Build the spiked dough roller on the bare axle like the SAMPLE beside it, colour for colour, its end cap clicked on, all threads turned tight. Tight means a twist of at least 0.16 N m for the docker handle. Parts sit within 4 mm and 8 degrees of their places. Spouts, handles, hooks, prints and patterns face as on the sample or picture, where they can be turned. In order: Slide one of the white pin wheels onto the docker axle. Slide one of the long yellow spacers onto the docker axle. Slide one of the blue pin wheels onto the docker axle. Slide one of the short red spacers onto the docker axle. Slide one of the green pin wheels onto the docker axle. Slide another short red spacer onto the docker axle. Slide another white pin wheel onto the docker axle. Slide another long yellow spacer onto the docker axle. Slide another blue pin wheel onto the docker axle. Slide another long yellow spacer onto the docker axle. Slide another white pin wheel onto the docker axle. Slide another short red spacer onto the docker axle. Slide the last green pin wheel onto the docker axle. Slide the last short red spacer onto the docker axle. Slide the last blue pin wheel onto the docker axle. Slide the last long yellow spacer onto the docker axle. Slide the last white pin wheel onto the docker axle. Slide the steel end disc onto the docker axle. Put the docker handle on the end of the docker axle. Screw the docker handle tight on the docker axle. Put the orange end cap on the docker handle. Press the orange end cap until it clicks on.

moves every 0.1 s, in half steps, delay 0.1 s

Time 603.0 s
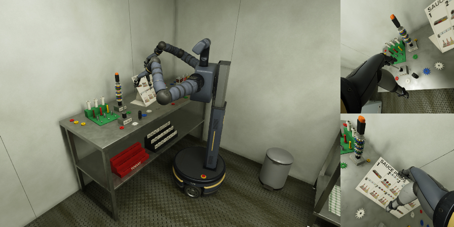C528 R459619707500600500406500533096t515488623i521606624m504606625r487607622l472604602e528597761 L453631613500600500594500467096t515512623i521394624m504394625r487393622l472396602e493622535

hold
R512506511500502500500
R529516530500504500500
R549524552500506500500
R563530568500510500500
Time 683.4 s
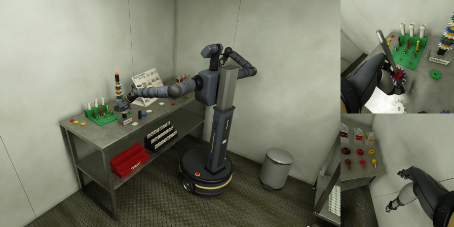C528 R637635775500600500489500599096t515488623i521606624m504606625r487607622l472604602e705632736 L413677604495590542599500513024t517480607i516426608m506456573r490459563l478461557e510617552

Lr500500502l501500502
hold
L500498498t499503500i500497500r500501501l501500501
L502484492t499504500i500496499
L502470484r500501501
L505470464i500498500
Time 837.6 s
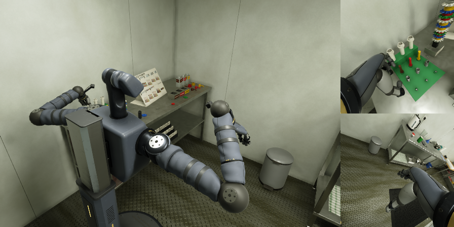C528 R573635437500600500593500537096t515488623i521606624m504606625r487607622l472604602e552631361 L350672601532592521556499417030t516484607i516422608m506456574r490459566l479461560e323638495

L413548492502464499500e500514475
L412548496502462499500e502520486
L413548503502460500500e501518494
L415548509502462500500e502518507
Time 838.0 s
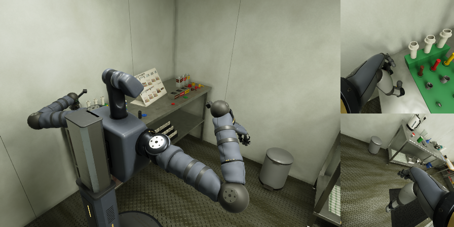C528 R573635437500600500593500537096t515488623i521606624m504606625r487607622l472604602e553632361 L330682600525592530577500437030t516484607i516422608m506456574r490459566l479461560e322640489

L417548516502462499500e503516521
L420546523504462499500
L432540524502468500500
L449530520502476500500
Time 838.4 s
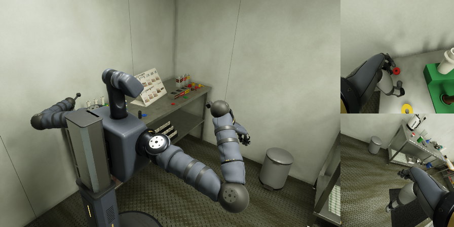C528 R573635437500600500593500537096t515488623i521606624m504606625r487607622l472604602e553632361 L312693604517591539592500461030t516484607i516422608m506456574r490459566l479461560e323644494

L470516513501484502500
L488506505
hold
hold
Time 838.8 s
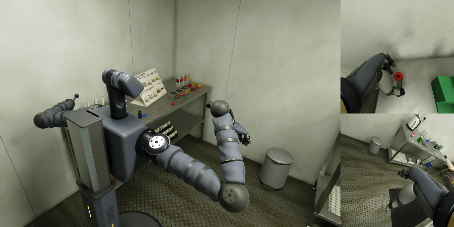C528 R573635437500600500593500537096t515488623i521606624m504606625r487607622l472604602e553632361 L306696607512591540595501470030t516484607i516422608m506456574r490459566l479461560e324644499

hold
L500502500t500499500i500501500
L496516501500500498500t500497500i500502500
L493532502t500491499i501509498m500500498r500500499l500500498
L491540504t500497499i500502499m500500501r500500501l501500500
